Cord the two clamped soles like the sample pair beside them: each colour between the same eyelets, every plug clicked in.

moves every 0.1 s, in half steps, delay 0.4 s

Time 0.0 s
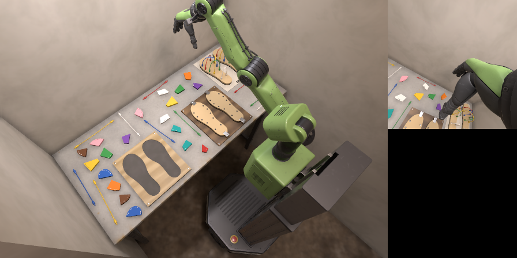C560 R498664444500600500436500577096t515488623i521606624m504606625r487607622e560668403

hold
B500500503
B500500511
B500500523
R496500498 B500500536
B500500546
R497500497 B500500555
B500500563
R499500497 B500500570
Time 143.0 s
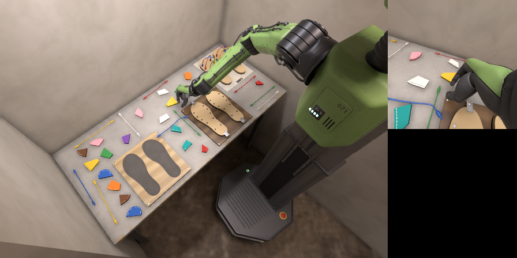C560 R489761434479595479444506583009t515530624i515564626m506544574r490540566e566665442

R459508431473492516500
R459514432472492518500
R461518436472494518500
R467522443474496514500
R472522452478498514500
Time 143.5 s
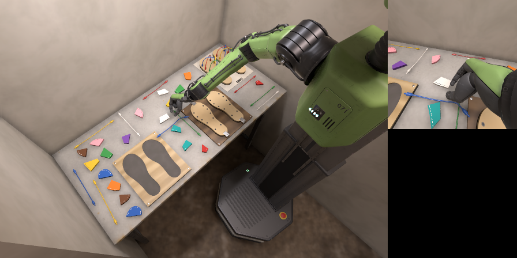C560 R479762417470585457437516576009t515530624i515564626m506544574r490540566e565672436

R481518465484500510500
R488512479489500506500
R494508489494500504500
R496504494497500503500
R499502497
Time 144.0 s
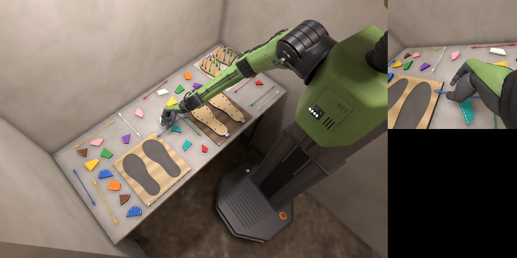C560 R471766403462569439432523569009t515530624i515564626m506544574r490540566e562681423

hold
hold
hold
hold
hold
R501498503
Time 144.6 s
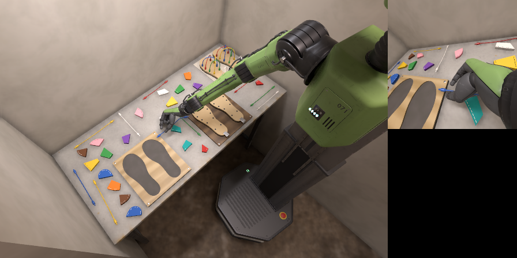C560 R470768401460566437431524568009t515530624i515564626m506544574r490540566e561683421

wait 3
R495508497503496503500t500503499i500497499r500500499
R489514495504492506500t501507498i501492498m500500498r500500497
R485520491505490509500t500502500i500498500m500500499r500500499
R483522490505492509500t500504499i500496499m500500499r500500499
R486520487504494506500t500506498i501494498m500500497r500500497
R490516489t500498501i500503501m500500501r500500501
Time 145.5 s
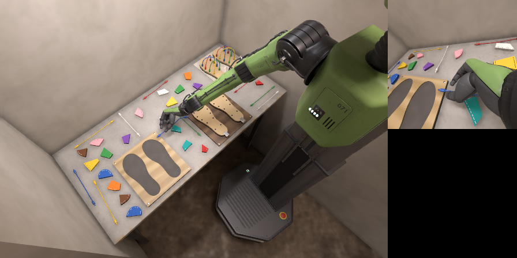C560 R469768401460566437429522567007t515531624i515562625m506544574r490540566e560684419

R495510491502500501500m500500502r500500502
R498506495m500500502
R499504497m500500501
R499502497
hold
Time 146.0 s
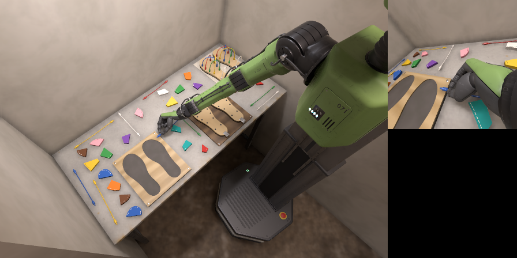C560 R466773398460566437425516564000t516536623i516558624m506544572r490540564e554687411

Rt500505500i500496500
Ri500495500
Rt499506500i500494500
Rt500505500i501494500
Rt500505500i501494500
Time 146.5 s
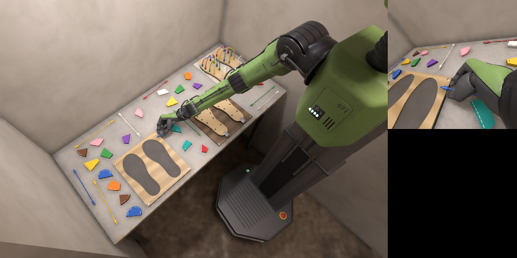C560 R465774398460567437425516564005t515532625i516561626m506544574r490540566e554687410

Rt500505500i501494499
Ri501496499
Rt500507498i501491498m500500499r500500499
Rt501511496i502487496m500500497r500500497
Rt501512495i502485495
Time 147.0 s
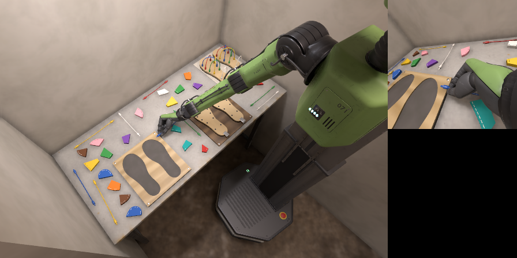C560 R465774398460566437425516564000t515539625i516555627m506544574r490540566e554687410

Rm500500497r500500497
Rt501512496m500500497r500500497
Rm500500497
Rm500500497r500500497
Rm500500497r500501497
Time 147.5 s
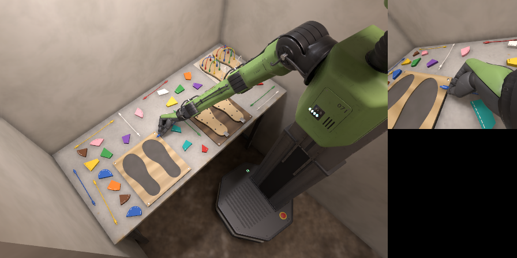C560 R465774398460566437425516564000t515540625i516553626m506544571r490540563e554687410

Rm500500497
Rm500500497r500501497
Rm500500497r500501498
hold
hold
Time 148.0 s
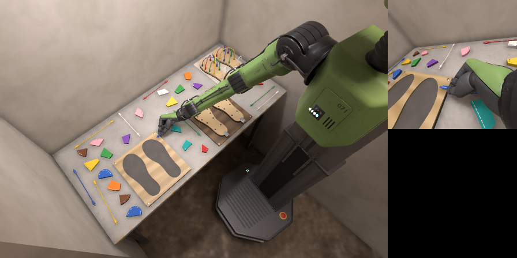C560 R465774398460566437425516564000t515540625i516553626m506544566r490541558e554687410

Rm500501499r500501499
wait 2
Rt501510496i502489496
Rt501504498i501496498m500499504r500499504
Rt500496499i499504499m500498508r500500507
Rt500493500i499508500m500499507r500498509
Rt500492500i499508499r500498507
Ri499507500m500500502
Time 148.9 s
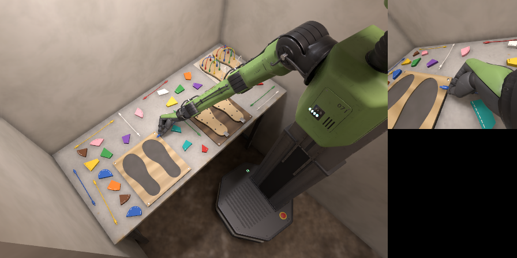C560 R465774398460566437425516564000t515540625i516553626m506545563r490543556e554687410

Rt500498500i499506500m500500502
Rm500500502
Rm500500502
Rm500500502
Ri500501501
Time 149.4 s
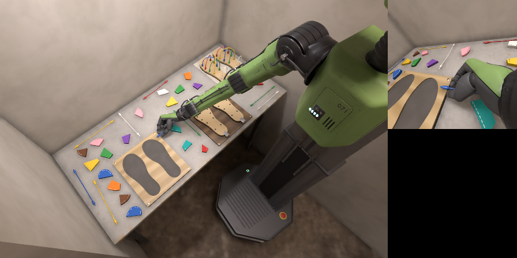C560 R465774398460566437425516564005t515532624i516561625m506543571r490540566e554687410

hold
Ri500500501
R499500497
R495498496
R496498494t500504500i500494500
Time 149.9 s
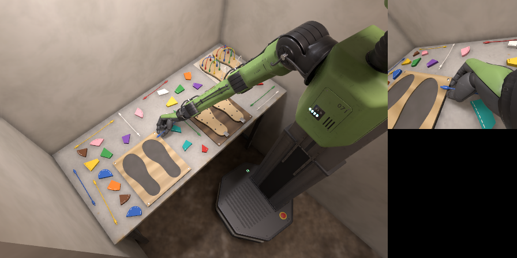C560 R465774398460566437425516564006t515532624i515562626m507543574r490540566e554687410

Ri501494500
Rt500504500i501493499
Rt500504500i501492499
Rt500504500i501493499
Rt500504500i501493499
Rt500504500i501492498
Rt500504500
